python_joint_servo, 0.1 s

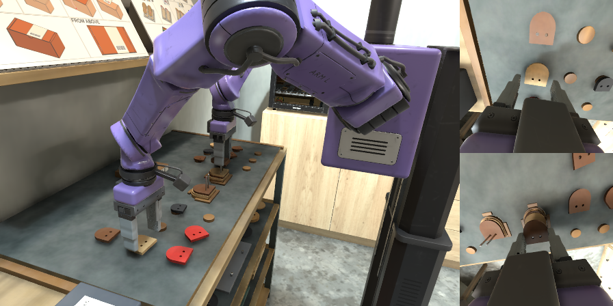R joints 120 15 51 109 -51 -64 95, 417 -36 85, 0 -1 -100, 0 -100 1, 47. L joints 136 53 16 111 -58 -59 46, 449 343 51, 0 0 -100, -8 -100 0, 64. Torso joints 739. Base. Camera 120 809 443, 29 -89 -36, -95 -32 4
right.servo_j([2.086, 0.263, 0.888, 1.906, -0.885, -1.123, 1.651])
right.gripper.move(0.047)
left.servo_j([2.369, 0.928, 0.285, 1.943, -1.008, -1.038, 0.808])
left.gripper.move(0.064)
torso.move(0.739)
base.move(0.000, 0.000, 0.000)

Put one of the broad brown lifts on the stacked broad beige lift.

right.servo_j([2.036, 0.249, 0.871, 1.890, -0.946, -1.089, 1.663])
right.gripper.move(0.044)
left.servo_j([2.336, 0.923, 0.291, 1.931, -1.025, -1.011, 0.801])
